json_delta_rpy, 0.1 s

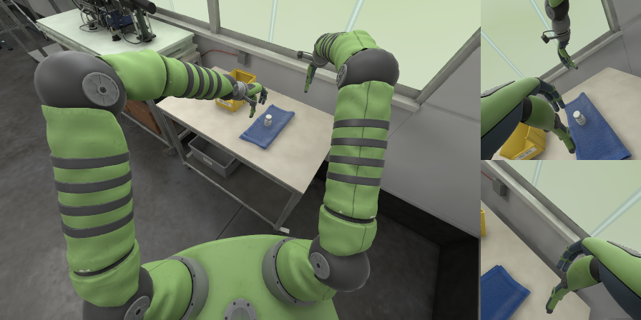R 805 -459 985, 0 0 -100, 88 -48 0, 64, tips 15 1 145, 23 80 143, 6 80 144. L 666 -173 992, 20 -21 -96, -67 69 -29, 64, tips 15 -1 145, 23 -80 144, 6 -80 144. Camera 45 -12 1520, 56 -8 -82, -14 -99 0

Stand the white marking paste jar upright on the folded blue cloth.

{"done": true}
